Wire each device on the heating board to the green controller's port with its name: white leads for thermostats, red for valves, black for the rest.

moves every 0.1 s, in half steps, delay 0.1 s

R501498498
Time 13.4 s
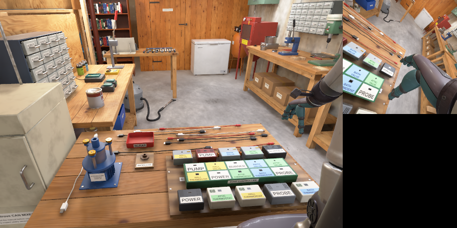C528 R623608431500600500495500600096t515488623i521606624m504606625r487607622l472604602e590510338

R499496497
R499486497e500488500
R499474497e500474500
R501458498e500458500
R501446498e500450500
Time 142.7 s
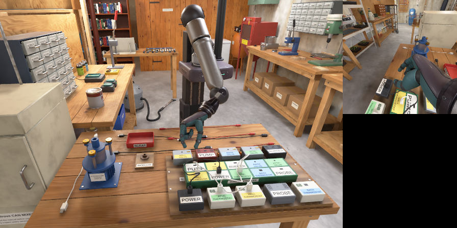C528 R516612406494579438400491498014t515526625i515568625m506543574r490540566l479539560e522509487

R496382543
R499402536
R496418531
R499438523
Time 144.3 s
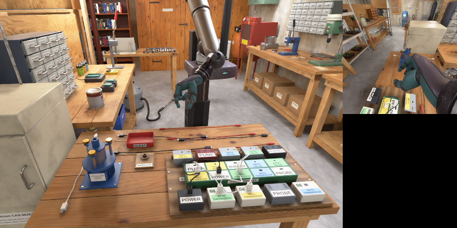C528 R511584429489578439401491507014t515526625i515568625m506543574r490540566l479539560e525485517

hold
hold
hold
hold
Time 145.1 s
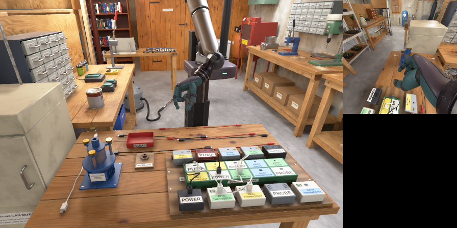C528 R510585427489579439401491507014t515526625i515568625m506543574r490540566l479539560e525485517

R500518504e500520500
R501536503e500538500
R501550503e499552497
R499564502e499560493
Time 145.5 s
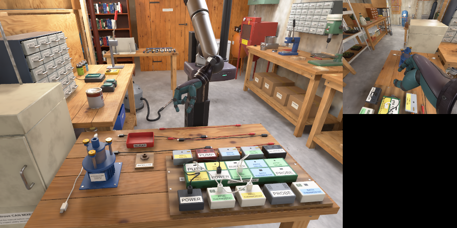C528 R510589427489579439401491507014t515526625i515568625m506543574r490540566l479539560e525488517

R499560502e499558493
R499556502e500554496
R499550502e501552498
R499550504e500552500
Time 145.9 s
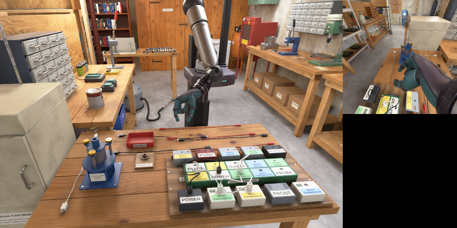C528 R510600427489579439401491507014t515526625i515568625m506543574r490540566l479539560e525498516

R499548502e500552500
R501550503e500552500
R501550503e500552500
R501552503e500554500
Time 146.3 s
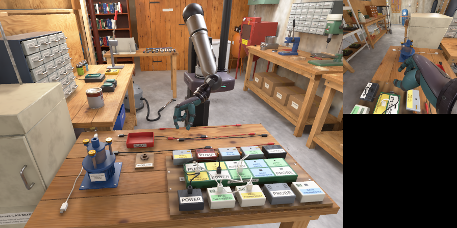C528 R510609427489579439401491507014t515526625i515568625m506543574r490540566l479539560e525507516

R499550502e499552502
R499542502e502548505
R499526502e501536507
hold
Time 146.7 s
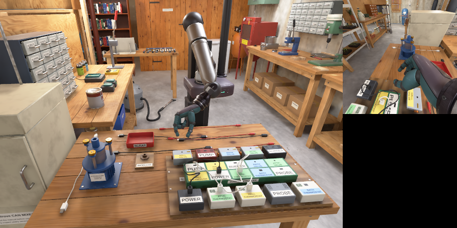C528 R510617427489579439401491506014t515526625i515568625m506543574r490540566l479539560e525516516

hold
hold
hold
R506504511504506495500
R515508521511512489500
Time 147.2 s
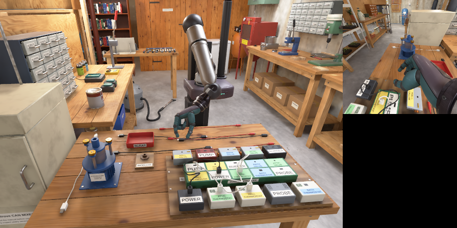C528 R510618427489579439401491507014t515526625i515568625m506543574r490540566l479539560e525518517

R525512534519522480500
R533518541526528474500
R536522549532536468500
R543526554536540463500
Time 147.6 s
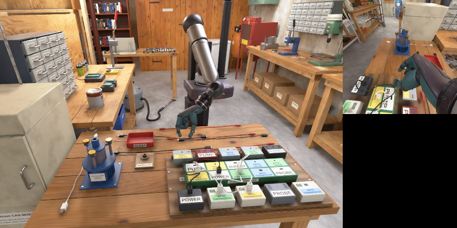C528 R513619431490583446401498514014t515526625i515568625m506543574r490540566l479539560e525518517

R545530559537542461500
R545532561538542459500
R545532561540542460500
R543530560540544460500
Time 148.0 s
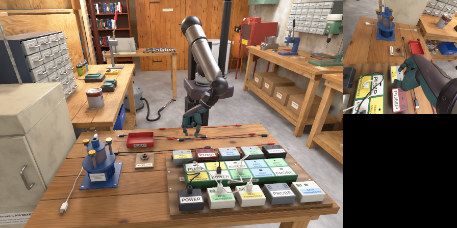C528 R521625442500595468410515541014t515526625i515568625m506543574r490540566l479539560e523520515

R545532561540544460500
R543532560540544460500
R542534562540542460500
R541536559538542459500
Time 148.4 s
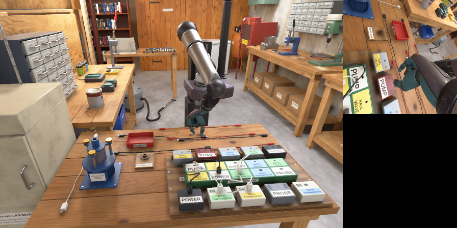C528 R530631452518598488429521567014t515526625i515568625m506543574r490540566l479539560e517526512

R540538561538544459500
R538542561540544460500e436572487
R537546558539544462500e419592492
R534552555537542461500e406614499
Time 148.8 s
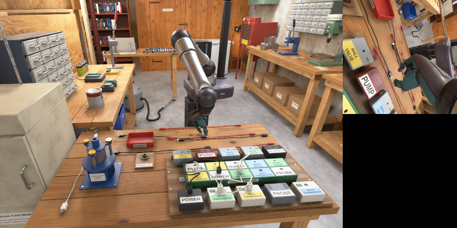C528 R538637463539592502453518587014t515526625i515568625m506543574r490540566l479539560e509535509

R531554547535540462500e406624508
R523556539530534467500e415630513
R517556528523526475500e435620513
R510556519517518483500e458596509
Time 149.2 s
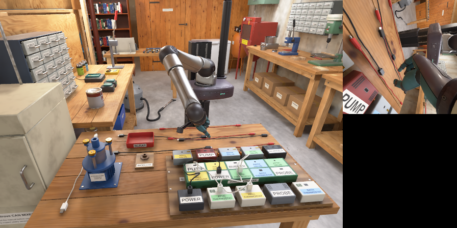C528 R544646471560580508478506597014t515526625i515568625m506543574r490540566l479539560e494555510

R506550511
R504540506
R503524503
R501512503
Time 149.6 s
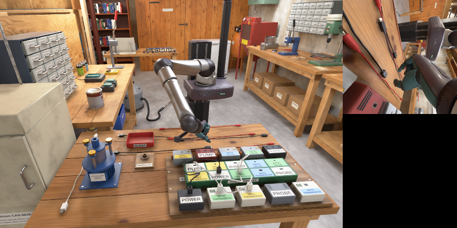C528 R545654474566574509487500599014t515526625i515568625m506543574r490540566l479539560e489568511

hold
hold
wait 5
R504498501
hold
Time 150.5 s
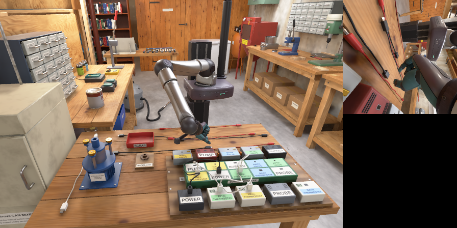C528 R545656474566575509486500599014t515526625i515568625m506543574r490540566l479539560e489569510

hold
hold
hold
R502520501501502498500
R502538501
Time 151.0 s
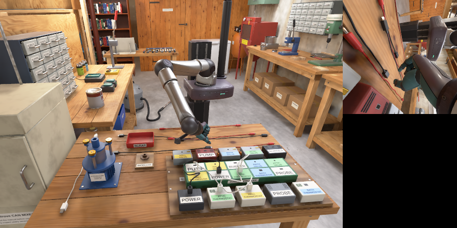C528 R546656473566575509486500599014t515526625i515568625m506543574r490540566l479539560e489569510

R502552501
R502550501
R501540503
R499528502
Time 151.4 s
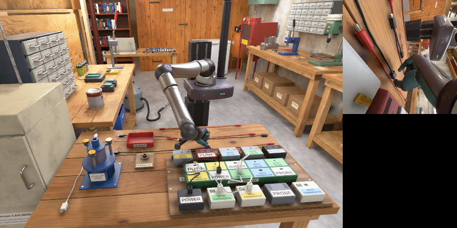C528 R546663473567574509487499599014t515526625i515568625m506543574r490540566l479539560e489575509

R499514502
hold
hold
hold
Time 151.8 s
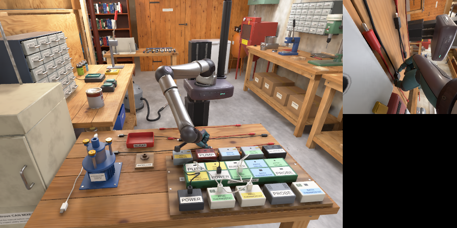C528 R546667473567574509487500599014t515526624i515568625m506543574r490540566l479539560e490577508

Rt501505500i500495500
hold
Ri500495500
Rt500505500i500494500
Rt500505500i500495500
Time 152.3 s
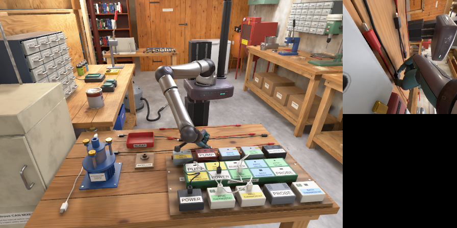C528 R546667473567574509487500599008t515530625i516563626m506543574r490540566l479539560e490577508

Rt500505500i500494500
Rt501507498i501493498l500500499
Rt502513496i502487496m500500497r500500498l500500497
Rt502519494i503482493r500500497l501500497
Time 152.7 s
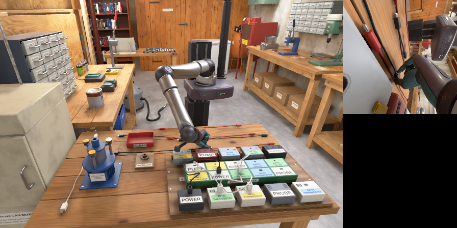C528 R546667473567574509487500599005t514531625i515560626m506543574r490540566l479539559e490577508

Ri503483494m500500497
Rm500500497r500500497l501501497
Rm500500497r500500497
R501498503m500500497
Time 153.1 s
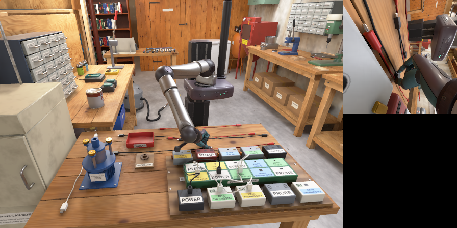C528 R546667473567574509487500599004t514532625i516560626m506544570r490540562l479540556e490577508

R501496503m500500497r500500497l500500498
R501488503
R501476503m500500497r500501497l500500498
R500458515501498503500
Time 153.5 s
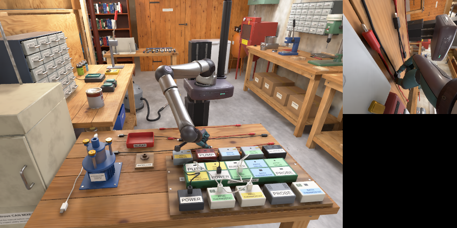C528 R546666473567574509487500599004t514532625i516560626m506544567r491540559l479540553e489577508

R499440534500494506500m500500497l500501498
R505426558498484516500r499501499
R519420581493470529500
R545422591488460540500m500501498r499501499l500501499
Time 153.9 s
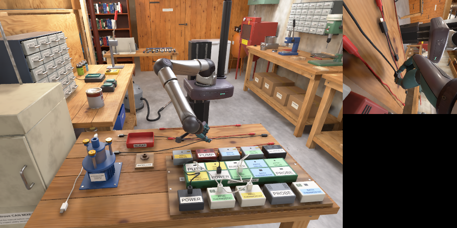C528 R546656480562578512482499598004t514532625i516560626m506544564r490542557l479541551e488568511

R571432593487454544500
R594444587484452545500
R609454578480452544500
R620460572477452542500
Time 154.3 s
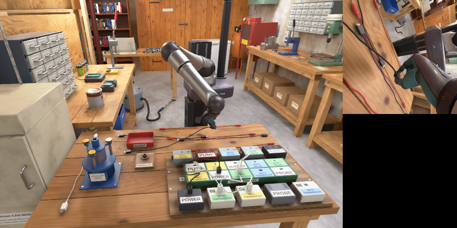C528 R557645495536592518457500590005t514532625i516560626m506545562r490542556l478542551e498548510

R625464565475452542500
R618466549472452538500
R604466524468452537500
R562470486465452533500
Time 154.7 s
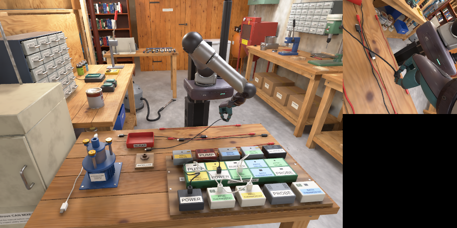C528 R577640504507599509433498574005t514532625i516560626m506545562r490542556l478542551e524536500

R504480448464452531500
R451490418463454528500
R421496406461454528500e515476517
R410498406458454524500e501476520
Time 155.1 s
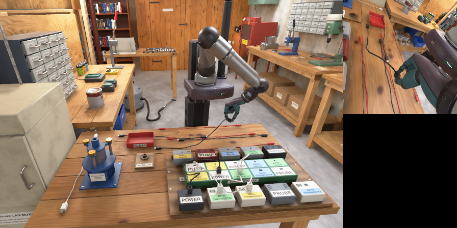C528 R577637494489599487415498553005t514532625i516560626m506545562r490542556l478542551e542531499

R408500407455452521500
R406502406454452518500
R404502406453452516500
R402504407452452513500
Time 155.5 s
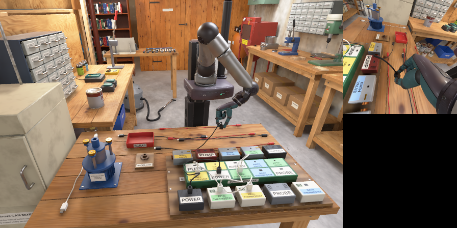C528 R563637479485591462405497531005t514532625i516560626m506545562r490542556l478542551e541526502

R402504407451452510500e464500509
R407510414455456506500e455514499
R416518424460462503500e451528489
R435532442471472502500
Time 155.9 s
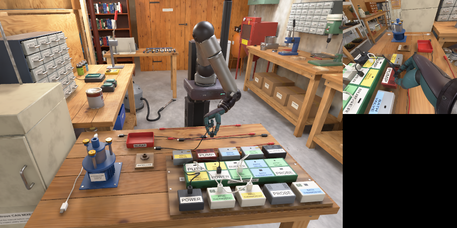C528 R546637460495574433400495502005t514532625i516560626m506545562r490542556l478542551e536526504

R456548465
R476552484494494500500
R489546496
R496532500
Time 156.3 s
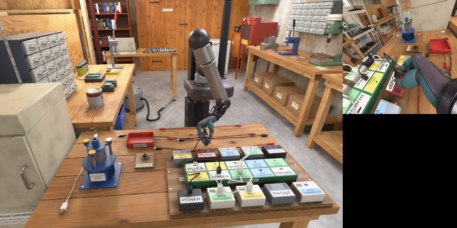C528 R539644453502567426400495493005t514532625i516560626m506545562r490542556l478542551e531533500

hold
hold
hold
hold
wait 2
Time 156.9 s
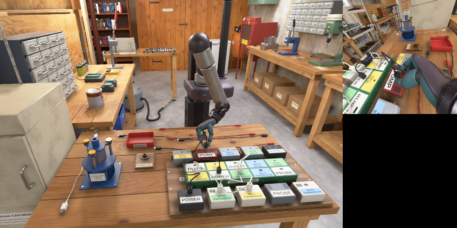C528 R539647453502567426400495493005t514532625i516560626m506545562r490542556l478542551e531537497

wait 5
R499502504500508496500
R499506504499514493500
R499510504499514493500
R499512502
R499514502
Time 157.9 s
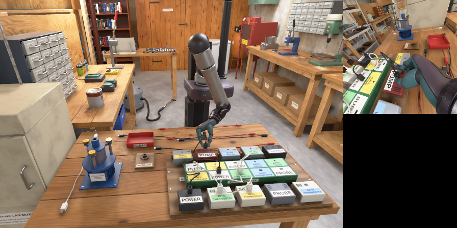C528 R539648453499566425400498499005t514532625i516560626m506545562r490542556l478542551e531538497

R499516502
R499512502
hold
hold
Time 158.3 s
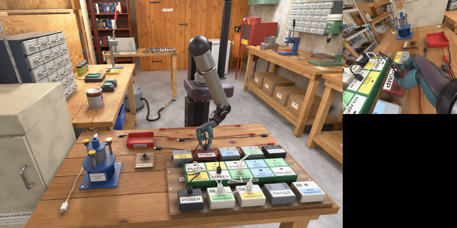C528 R539650453499566425400498500005t515532625i516560626m506545562r490542556l478542551e531540495

hold
hold
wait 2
R499508502
R499512502
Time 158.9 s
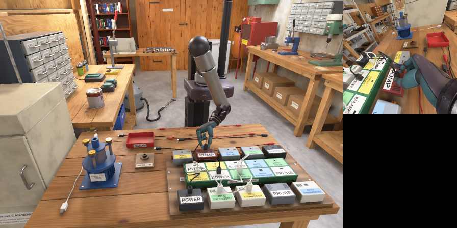C528 R539650453499566425400498500005t515532625i516559626m506545562r490542556l478542551e531540495

hold
hold
hold
hold
hold
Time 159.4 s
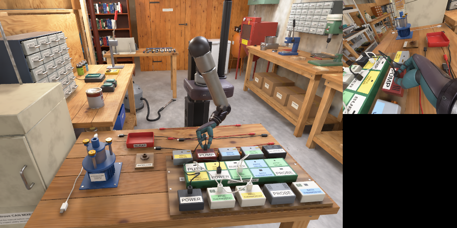C528 R539651453499566425400498500005t516532625i516560626m506545562r490542556l478542551e531541495

hold
Rt499517494r500501499
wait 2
Rt500526490i504474489m500500501r500500501l500500501
Rt502537482i507464480
R500508500t503539481i507462479
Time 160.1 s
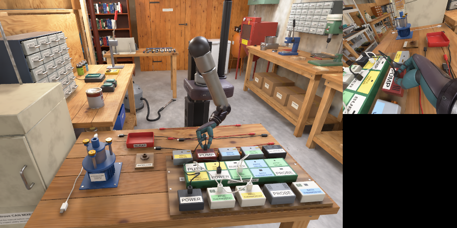C528 R539651453499566425400498500004t516533624i517559626m506545563r490543556l478542551e531541495

R500510500
R499512502r500500499
R499514502
hold
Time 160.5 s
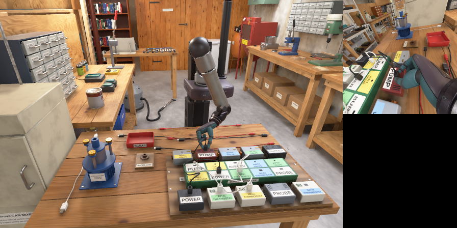C528 R539651453499566425400498500003t516533624i516559626m506545563r490543556l478542551e531541494

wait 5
Rt502538481i507462478m500500499
hold
hold
R501514503503500503500
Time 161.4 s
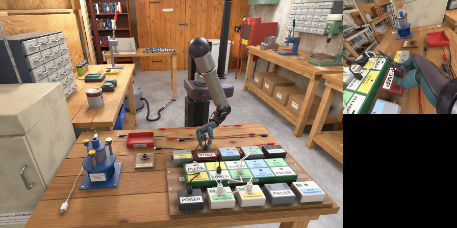C528 R539652453499566425400498500003t516533624i516559626m506545562r490543556l478542551e531542494

R504518501502502505500
R504520501502510505500
R504522501503518503500t504538481i507462479
R504522500504522501500
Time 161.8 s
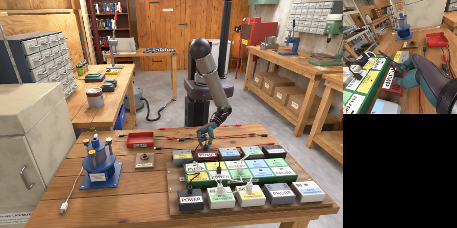C528 R539652453496565424400495502003t516534624i517559626m506545562r490543556l478542551e533543493

R502522501504518500500
R498522499503498499500
R496522500503476499500
R491522501503462499500e474502505
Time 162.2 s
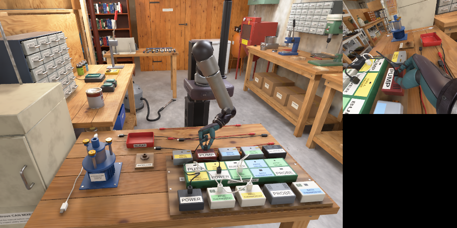C528 R540653453488565425401494511003t516535624i517561626m506545562r490543556l478542551e535545491

R493514501503460499500
R496506500503480499500
R500498500503504499500
R503492499503518499500
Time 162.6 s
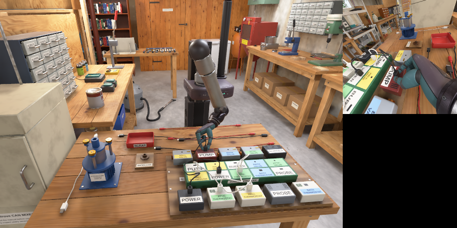C528 R539653453503565424401494491003t519534624i516560626m506545562r490543556l478542551e531544493

R503490499503518499500
R502492501
hold
R499494502t505537481
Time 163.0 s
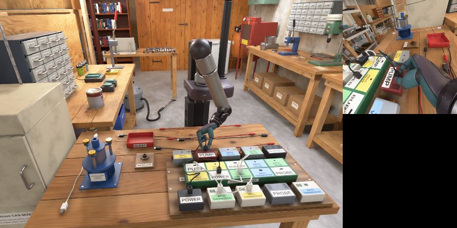C528 R539653453497567426400495500003t516534624i515560626m506545562r490543556l478542551e533543493

hold
hold
hold
R499498502
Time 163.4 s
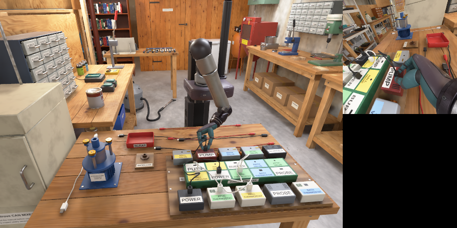C528 R539653453497567426400495500003t515534624i515560626m506545562r490543556l478542551e533543493

hold
hold
Rt506537481
R499498502
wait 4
Rt503522492i504477491
R499496502t500502500i500498500
R499494502t500498500i500502500
Rt500496500i499504500
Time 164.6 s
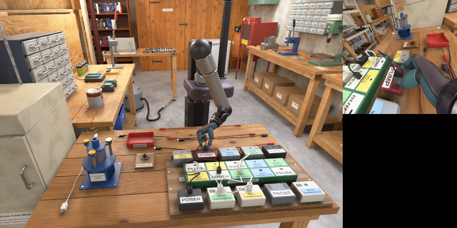C528 R539653453496567425400495500004t516534624i515561627m506545562r490543556l478542551e533543493

Rt501492500i500508499m500500502r500499502l500499501
Rt500493500i500506499m500500504r500499504l501498504
Rt500496500i500503499m500499508l501498505
Rt499500500m500499505r500499506l501499503
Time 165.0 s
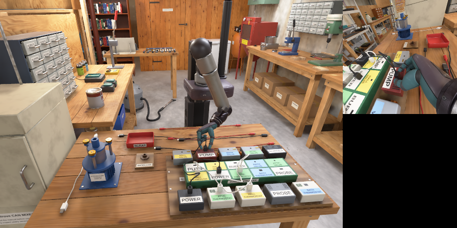C528 R539652453496567425400495500015t516526625i515568626m507545564r490542558l478541553e533542493

Ri500498500l500500502
Rm500500502r500499505l500500502
R499492508r500500502
R500478522m500500502r500500502l500500502
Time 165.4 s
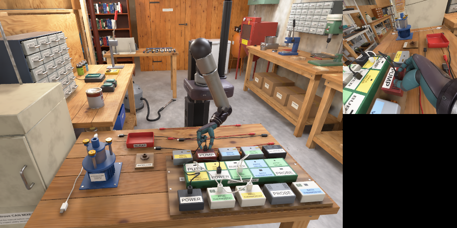C528 R539652453496567425400495500014t515526625i515568626m507543569r490541564l478540557e533542493

R497462535503498503500m500500502
R489446545509492510500m500500502l501500501
R474444543518484520500m500500502l501500501
R458450535529474529500m500500502
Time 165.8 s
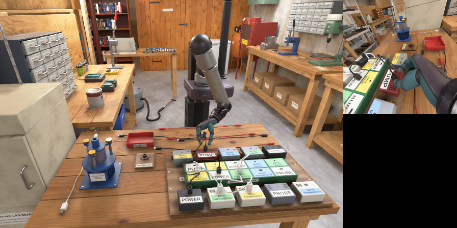C528 R539647457496568427400493499014t515526625i515567626m507543572r490541566l478540558e533537497

R445464525536468538500l500499501
R437474518539464542500
R434482515541464542500
R430488513541464542500
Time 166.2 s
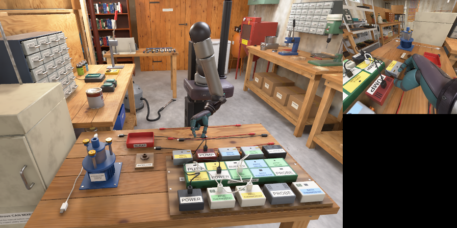C528 R531640463493580440405476479014t515526625i515567626m507543573r490541566l478539560e533525506

R430492513541464542500
R430494513541464542500
R433496512541464542500
R433496512541464544500
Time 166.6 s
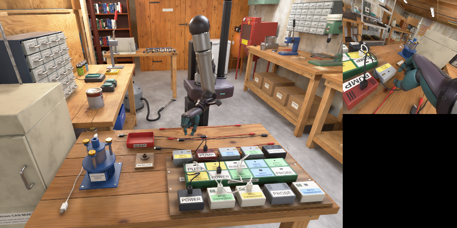C528 R519639465483589459421463452014t515526625i515567626m507543574r490541566l478539560e533519513

R433498512539464543500e496486516
R433500512539464542500e493492512
R432502514541464542500
R434504515541464542500
